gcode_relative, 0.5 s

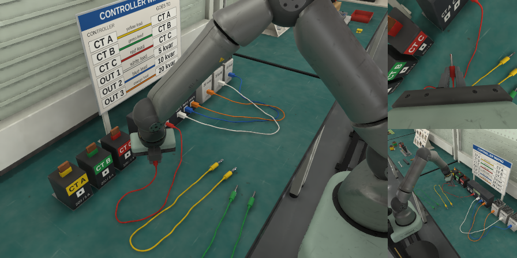R 575 141 87, 24 -24 -94, -70 -71 0, 13. Base. Camera 139 584 684, 44 -65 -62, -83 -56 0

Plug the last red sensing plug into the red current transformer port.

G91 G1 X17.5 Y4.5 Z-15.1 A-0.4 B-0.5 C33.8 S0.0
